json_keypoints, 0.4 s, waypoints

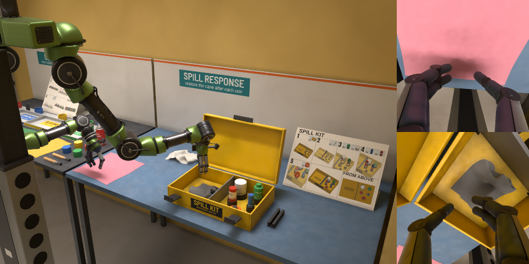R 553 -487 933, 0 0 -100, -69 -72 0, 33, tips 0 -25 146, 12 24 147, -12 25 147. L 380 71 877, 0 0 -100, 0 -100 0, 40, tips 0 29 145, 12 -28 146, -12 -28 147. Base. Camera -718 -1299 1736, 78 51 -38, 54 -84 -1
{"right": {"points": [553.1, -486.8, 1053.2, 571.1, -467.9, 933.2, 534.6, -505.9, 933.3], "thumb": [0.0, -25.5, 145.7], "index": [11.5, 24.2, 146.6], "middle": [-11.5, 24.5, 146.6]}, "left": {"points": [380.0, 70.4, 997.4, 379.9, 40.6, 877.3, 379.8, 100.8, 877.5], "thumb": [0.0, 29.1, 145.3], "index": [11.5, -28.1, 146.3], "middle": [-11.5, -28.2, 146.7]}, "base": [0.0, 0.0, 0.000]}

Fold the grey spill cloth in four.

{"right": {"points": [570.5, -503.2, 985.5, 578.4, -477.3, 865.6, 566.4, -528.8, 865.4], "thumb": [0.0, -25.2, 145.2], "index": [11.5, 24.3, 146.6], "middle": [-11.5, 24.1, 146.8]}, "left": {"points": [380.1, 70.3, 997.3, 380.0, 40.5, 877.2, 379.9, 100.6, 877.4], "thumb": [0.0, 29.4, 145.4], "index": [11.5, -29.1, 146.5], "middle": [-11.5, -29.1, 146.7]}, "base": [0.0, 0.1, 0.000]}
